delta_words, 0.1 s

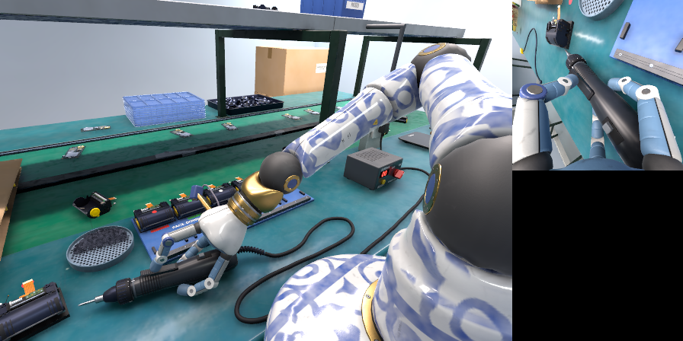R -127 374 347, -70 65 -30, 59 76 26, 47, tips 0 -41 146, 23 13 147, -23 14 146. Base. Camera 399, 1 44 90, 100 -3 0

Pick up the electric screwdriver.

R left 1 down 2 near 1 tipnear 1 tipleft 2 close 18t500499500i494497500m506497500 B500500500
